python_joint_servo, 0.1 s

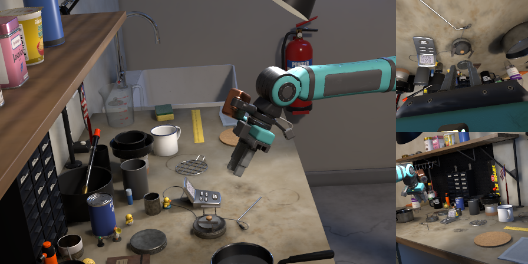R joints -24 27 58 -1 63 1, 949 395 1055, 49 21 -84, -40 92 0, 27. Camera 973 1581 1672, 5 -92 -40, -100 -2 -7
arm.servo_j([-0.420, 0.465, 1.009, -0.009, 1.096, 0.014])
arm.gripper.move(0.027)

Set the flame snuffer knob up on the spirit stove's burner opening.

arm.servo_j([-0.421, 0.460, 1.013, -0.010, 1.101, 0.015])
